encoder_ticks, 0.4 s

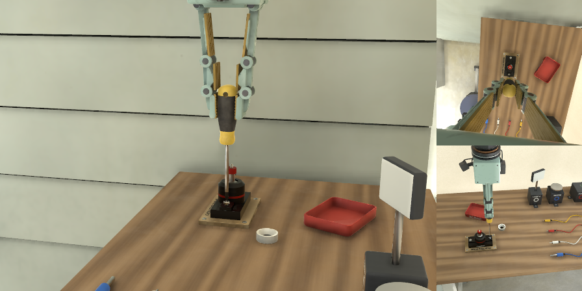R joints 33 35 98 0 47 149, 690 -427 1063, 0 0 -100, -4 -100 0, 30. Torso joints 161. Camera -237 -620 1234, 94 21 -25, 22 -98 0
2423,2451,3163,2049,2579,3745,30,161

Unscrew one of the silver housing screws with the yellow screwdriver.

2423,2456,3166,2050,2571,3806,21,161
